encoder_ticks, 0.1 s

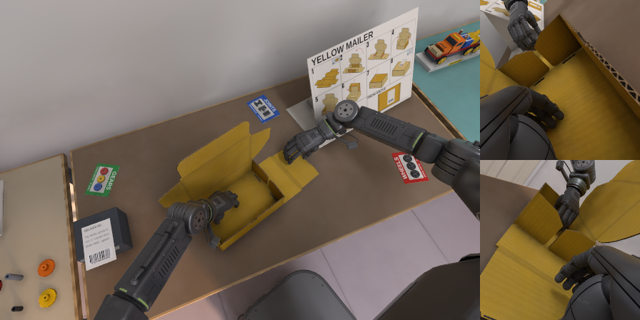R joints 25 47 -38 70 113 -63 -92, 478 -260 23, 7 30 -95, 21 93 30, 49, tips 12 9 105, 18 70 106, 3 70 105, -10 71 102, -23 73 92. L joints 56 31 -89 85 81 -38 -32, 467 24 14, -1 -1 -100, -20 98 0, 57, tips 12 -4 104, 18 -75 106, 3 -72 105, -11 -74 102, -23 -76 91. Torso joints 773. Base. Camera 245 107 793, 39 -25 -89, -58 -81 -3
2330,2584,1614,2847,3332,1329,1002,49,12,9,105,18,70,106,3,70,105,-10,71,102,-23,73,92,2681,2399,1032,3017,2972,1621,1688,57,12,-4,104,18,-75,106,3,-72,105,-11,-74,102,-23,-76,91,773,0,0,2048

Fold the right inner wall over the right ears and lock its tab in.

2327,2580,1613,2859,3329,1338,1011,50,13,8,105,18,70,106,3,71,105,-10,71,102,-23,73,91,2672,2394,1030,3002,2977,1626,1675,56,14,-5,105,18,-75,105,4,-73,106,-11,-74,102,-24,-76,92,773,0,0,2048
